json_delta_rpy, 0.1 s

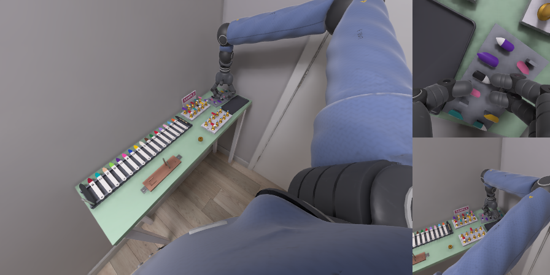R 818 -480 27, 2 -3 -100, 72 69 -1, 24, tips 0 -24 158, 15 23 160, -15 22 160. Base. Camera 127 -40 571, 58 -27 -77, -42 -91 0

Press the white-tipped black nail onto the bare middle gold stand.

{"arm": {"position": {"x": -0.3, "y": 0.0, "z": 0.3}}}
